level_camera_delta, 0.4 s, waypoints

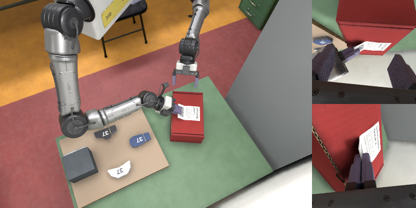R 110 993 482, 85 53 -7, 53 -85 -4, 0. L 142 937 601, -4 80 -59, 98 -7 -17, 94. Base. Camera 1108, 0 89 46, 100 0 0

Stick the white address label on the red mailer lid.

R500500500500500500508 L500500500500500500501 B500500500
